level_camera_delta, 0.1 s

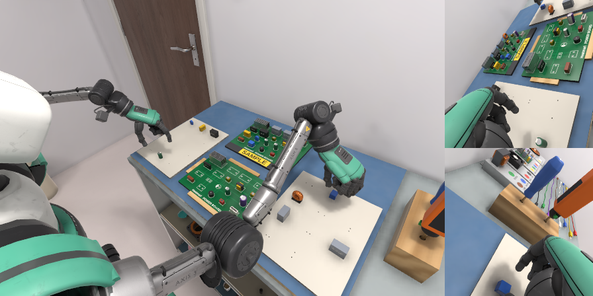R 258 485 375, -1 100 -1, 71 1 -70, 21, tips 15 21 124, 15 71 125, 7 44 74, -10 40 66, -21 39 59. L -274 454 601, 2 100 -1, -99 2 -12, 47, tips 15 -5 125, 15 -91 126, 6 -44 74, -10 -40 66, -21 -39 59. Base. Camera 551, -6 64 76, 100 10 0

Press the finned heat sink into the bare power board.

R500500500500500500501t500500500i500500500m500500500r500500500l501500500 L499503500500518500483t500486500i500512500m500500500r500500500l500500500 B500500500
